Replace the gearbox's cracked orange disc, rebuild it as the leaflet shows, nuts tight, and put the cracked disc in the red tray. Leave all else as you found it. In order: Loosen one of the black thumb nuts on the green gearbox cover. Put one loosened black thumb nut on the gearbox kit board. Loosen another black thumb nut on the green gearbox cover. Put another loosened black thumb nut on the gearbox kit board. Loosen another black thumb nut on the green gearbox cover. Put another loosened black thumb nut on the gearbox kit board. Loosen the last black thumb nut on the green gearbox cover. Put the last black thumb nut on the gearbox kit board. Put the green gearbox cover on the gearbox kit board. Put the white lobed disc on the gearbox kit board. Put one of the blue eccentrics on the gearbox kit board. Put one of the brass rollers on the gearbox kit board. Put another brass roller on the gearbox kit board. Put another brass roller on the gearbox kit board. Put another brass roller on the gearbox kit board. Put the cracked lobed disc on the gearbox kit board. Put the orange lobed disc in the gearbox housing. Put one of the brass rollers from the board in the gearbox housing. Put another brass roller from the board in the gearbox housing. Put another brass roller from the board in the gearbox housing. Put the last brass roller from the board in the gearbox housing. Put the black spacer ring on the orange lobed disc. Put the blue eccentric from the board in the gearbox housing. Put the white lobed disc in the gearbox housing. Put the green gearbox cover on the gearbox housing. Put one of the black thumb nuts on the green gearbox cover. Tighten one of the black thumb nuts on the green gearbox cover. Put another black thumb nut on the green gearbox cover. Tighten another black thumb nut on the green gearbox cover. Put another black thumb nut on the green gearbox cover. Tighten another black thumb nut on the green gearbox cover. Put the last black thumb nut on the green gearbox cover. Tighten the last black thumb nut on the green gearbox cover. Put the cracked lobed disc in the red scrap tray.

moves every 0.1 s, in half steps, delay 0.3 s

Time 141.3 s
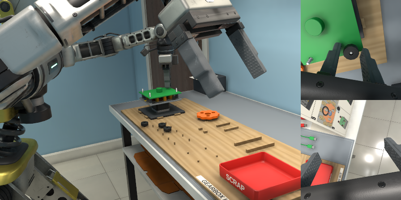C516 R531528347541583462432500427110e449516345 L513573546500600500529500596034e452532582

L500500500500500500480
Le496492504
hold
hold
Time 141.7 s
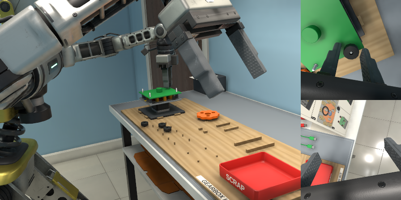C516 R531528347541583462432500427110e449516345 L513573546500600500534500594034e452533582

L500500500500492500500
L500500500500450500500
L500500500500406500500e498498500
L500500500500384500500
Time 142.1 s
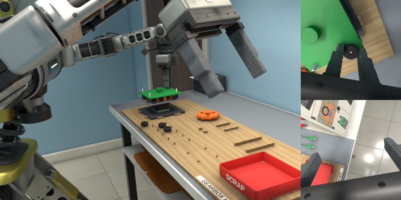C516 R531528347541583462432500427110e449516345 L513573546500600500532500595025e452532582

L500500500500380500500
L500500500500380500500e496494502
L500500500500380500500
L500500498502378500500
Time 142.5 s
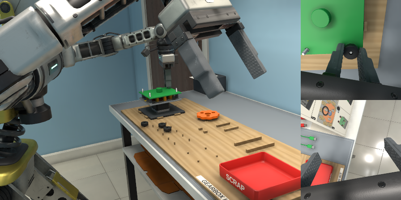C516 R531528347541583462432500426110e449516346 L513573546500600500467500594025e452532582

L500500498502378500500
L500500498500380500500
L500500498500380500500
L500500498500380500500e502494498
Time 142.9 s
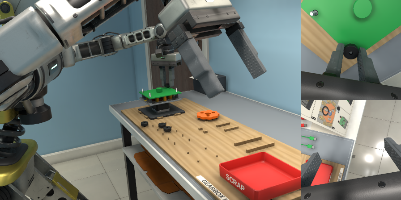C516 R531527347541583462432500426110e449516346 L513573546500600500406500534025e452532582

L500500498500380500500
L500500498500380500500
L500500500500380500500
L502500500500380500500e500498500
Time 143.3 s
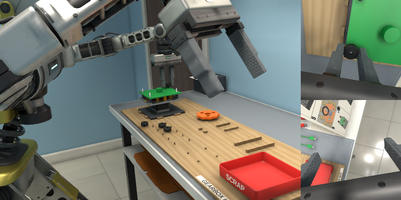C516 R531527347541583462432500426110e449516346 L513573546500600500414500449025e452531582

L502500500500378500500
L502500500500378500500
Re498500500 L502500500500380500500e500496500
L502500500500380500500
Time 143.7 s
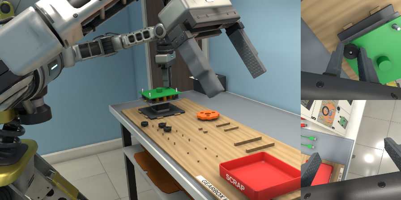C516 R531527347541583462432500426110e449516345 L513573546500600500497500400025e452531582

L502500500500380500500
L500500500500378500500
L500500500500378500500e500498500
L500500500500380500500
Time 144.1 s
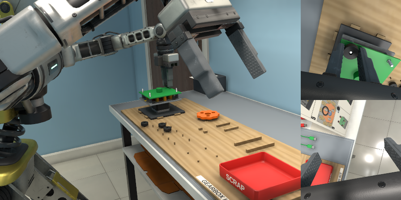C516 R531528347541583462432500426110e449516346 L513573546500600500567500426025e452531582

L500500500500380500500
L500500500500380502500e502494498
L500500500500388502500
L500500500500428500500
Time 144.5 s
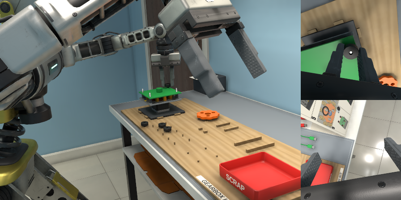C516 R531527347541583462432500426110e449516345 L513573546500600500599500517025e452531582

L500500500500472502500
hold
hold
L500500500500506500514
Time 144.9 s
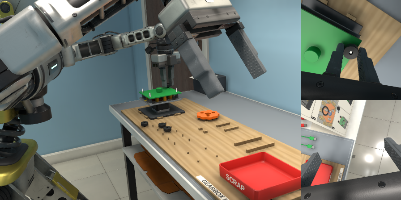C516 R531528347541583462432500427110e449516346 L513573546501600500576500565025e452531582

L500500500500518500510
L500500500500556500500
L500500500500596500500
L500500500500614500500
